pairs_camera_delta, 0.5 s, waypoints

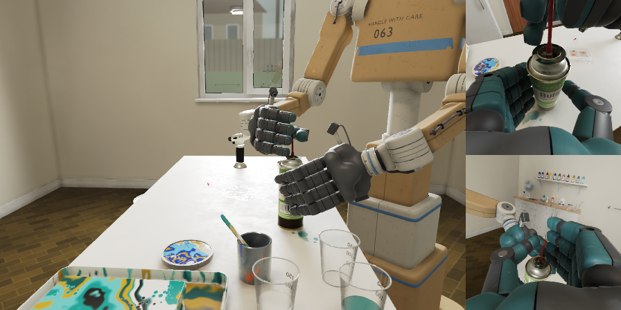R 147 -50 789, 33 21 -92, -93 -8 -36, 14, tips 0 -22 180, 43 18 183, 14 18 183, -14 18 183, -43 18 183. L 159 86 796, -77 37 52, 48 -20 86, 59, tips 0 52 180, 43 -32 183, 14 -33 183, -14 -32 183, -43 -32 183. Camera 365, -1 -98 -22

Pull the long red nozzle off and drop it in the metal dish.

R: position x=+1 y=-4 z=+0 rotation rx=+12.2 ry=-12.8 rz=+27.9 grip=-1 thumb thumb_x=+0 thumb_y=+0 thumb_z=+0 index index_x=+0 index_y=+0 index_z=+0 middle middle_x=+0 middle_y=+0 middle_z=+0 ring ring_x=+0 ring_y=+1 ring_z=+0 little little_x=+0 little_y=+0 little_z=+0 | L: position x=+0 y=+1 z=+0 rotation rx=-0.3 ry=+0.0 rz=+0.2 grip=-15 thumb thumb_x=+0 thumb_y=-16 thumb_z=-2 index index_x=+0 index_y=+8 index_z=-2 middle middle_x=+0 middle_y=+8 middle_z=-2 ring ring_x=+0 ring_y=+8 ring_z=-2 little little_x=+0 little_y=+8 little_z=-2
